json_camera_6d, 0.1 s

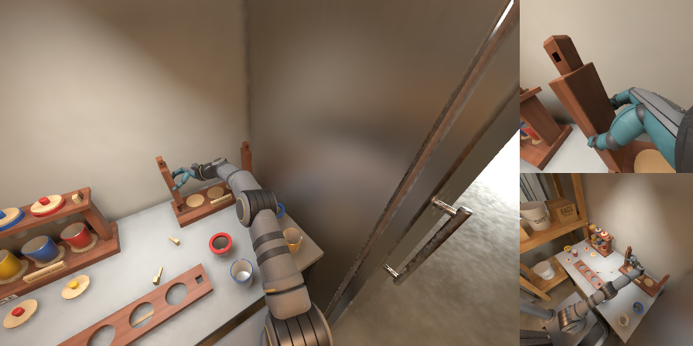R -349 43 801, -74 66 -9, -55 -52 66, 55, tips 11 9 105, 19 77 107, 5 75 105. Base. Camera 711, 0 -78 -62
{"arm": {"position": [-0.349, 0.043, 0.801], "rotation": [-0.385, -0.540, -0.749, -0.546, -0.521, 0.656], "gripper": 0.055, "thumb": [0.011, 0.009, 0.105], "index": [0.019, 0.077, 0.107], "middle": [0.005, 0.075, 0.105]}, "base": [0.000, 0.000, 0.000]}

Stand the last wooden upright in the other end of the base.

{"arm": {"position": [-0.350, 0.056, 0.817], "rotation": [-0.359, -0.566, -0.742, -0.539, -0.524, 0.660], "gripper": 0.040, "thumb": [0.015, 0.042, 0.096], "index": [0.019, 0.069, 0.108], "middle": [0.005, 0.055, 0.101]}, "base": [0.000, 0.000, 0.000]}
